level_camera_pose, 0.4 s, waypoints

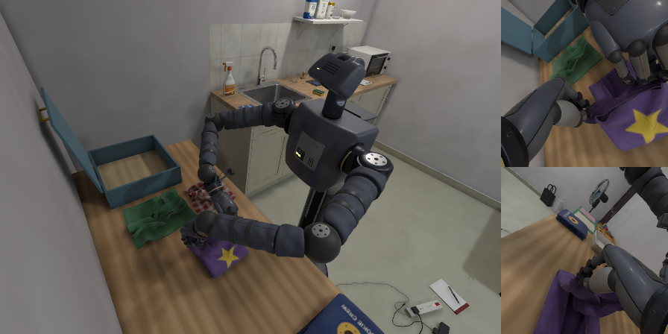R -5 760 596, 20 95 -24, 60 -31 -73, 0, tips 12 40 125, 22 50 126, 9 53 126, -12 47 121, -28 48 109. L -118 760 505, 6 100 -8, 64 -10 -76, 0, tips 16 -38 125, 22 -52 126, 3 -46 124, -13 -47 122, -28 -49 109. Base. Camera 1690, 5 62 78, 100 -9 0
R499690399520595476560469427000t500500500i500500500m500500500r500500500l500500500 L470690376506600492564490424000t500500500i500500500m500500500r500500500l500500500 B500500500

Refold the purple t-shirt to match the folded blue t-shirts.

R491697408525592471559461429000t509546472i497474486m496485492 L463697386510599488563484424000t506454472i496528485m503510494
